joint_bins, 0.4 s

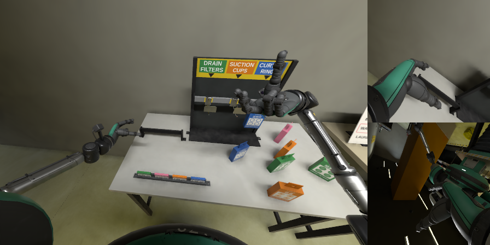R joints 25 39 -14 103 -21 87 -53, 359 -131 544, -14 52 84, -53 68 -51, 96, tips 15 -12 123, 24 105 124, 6 106 125, -10 40 66, -21 39 60. L joints -7 65 -21 104 138 12 -1, 509 309 188, 60 -71 -38, -76 -65 1, 96, tips 15 12 123, 24 -105 125, 6 -107 125, -10 -40 66, -21 -39 59. Torso joints 408. Base. Head 6 43. Camera 86 8 653, 72 7 -69, 10 -100 0

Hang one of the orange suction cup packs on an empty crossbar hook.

91 124 133 130 163 138 138 255 128 128 128 128 128 128 128 128 128 128 128 128 128 128 128 128 128 128 128 128 128 128 255 128 128 128 128 128 128 128 128 128 128 128 128 128 128 128 128 128 128 128 128 128
